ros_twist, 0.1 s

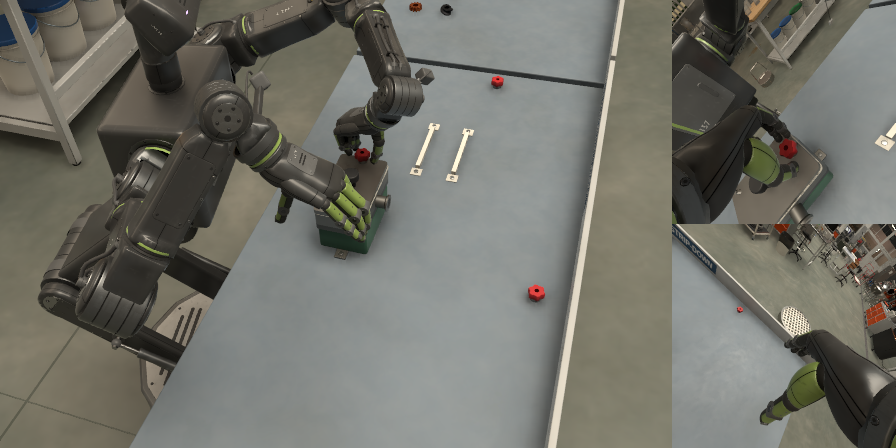R 379 -356 355, 0 0 -100, 100 0 0, 96, tips 15 -12 123, 21 106 124, 4 106 125, -13 107 122, -28 104 102. L 375 39 140, 0 2 -100, 85 -52 -1, 39, tips 16 -21 124, 23 -74 126, 5 -75 125, -10 -42 58, -22 -41 53. Base. Camera 565 -1063 1092, -16 68 -72, 98 16 -7

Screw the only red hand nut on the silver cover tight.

right_twist: {linear: {x: 0.000, y: 0.000, z: 0.000}, angular: {x: 0.00, y: 0.00, z: 0.00}}
right_gripper: {position: 0.096}
right_thumb: {thumb_x: 0.000, thumb_y: 0.000, thumb_z: 0.000}
right_index: {index_x: 0.000, index_y: 0.000, index_z: 0.000}
right_middle: {middle_x: 0.000, middle_y: 0.000, middle_z: 0.000}
right_ring: {ring_x: 0.000, ring_y: 0.000, ring_z: 0.000}
right_little: {little_x: 0.000, little_y: 0.000, little_z: 0.000}
left_twist: {linear: {x: -0.008, y: 0.003, z: -0.002}, angular: {x: -0.02, y: 0.01, z: 2.03}}
left_gripper: {position: 0.042}
left_thumb: {thumb_x: 0.000, thumb_y: 0.000, thumb_z: 0.000}
left_index: {index_x: 0.010, index_y: 0.007, index_z: 0.010}
left_middle: {middle_x: 0.000, middle_y: 0.000, middle_z: 0.000}
left_ring: {ring_x: 0.001, ring_y: -0.013, ring_z: 0.025}
left_little: {little_x: -0.011, little_y: -0.004, little_z: -0.007}
cmd_vel: {linear: {x: 0.000, y: 0.000}, angular: {z: 0.00}}
